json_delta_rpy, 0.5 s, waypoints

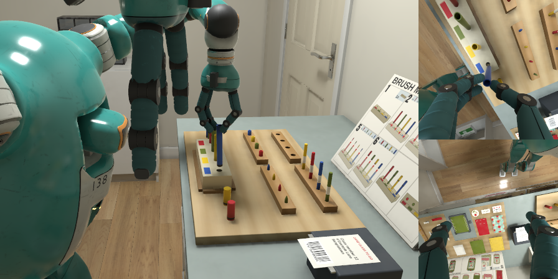R 321 -354 373, 0 0 -100, 0 100 0, 126, tips 0 -75 146, 12 74 147, -12 74 147. L 371 169 183, 0 0 -100, 93 -38 0, 10, tips 0 11 145, 12 -14 147, -12 -18 147. Base. Camera 378 -688 493, -3 93 -37, 100 4 1

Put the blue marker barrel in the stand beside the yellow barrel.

{"right": {"position": {"x": 0.0, "y": -0.1, "z": -0.1}}, "left": {"position": {"x": 0.3, "y": 6.7, "z": -7.1}, "grip": 0.05, "thumb": {"thumb_x": 0.0, "thumb_y": -1.6, "thumb_z": -0.9}, "index": {"index_x": 0.0, "index_y": 2.5, "index_z": -0.8}, "middle": {"middle_x": 0.0, "middle_y": -0.1, "middle_z": 0.0}}, "base": {"forward": -0.2, "left": 0.1, "turn_left": 0.0}}
